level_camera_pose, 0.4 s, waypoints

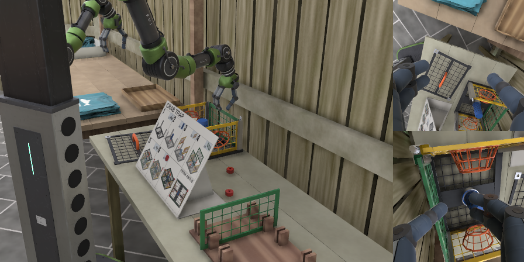R 115 610 1757, -18 98 -8, -88 -20 -43, 29, tips 0 -24 145, 12 23 147, -12 22 147. L -385 399 2002, 0 100 0, 76 0 65, 79, tips 0 49 146, 12 -48 147, -12 -48 147. Base. Camera 1582, 0 38 92, 100 0 0
R529652689482598492412480457029t500500500i500500500m500500500 L404600750500600500576500565079t500500500i500500500m500500500 B500500500

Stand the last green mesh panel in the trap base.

R531650648479598496404479483029 L404600750500600500576500565080
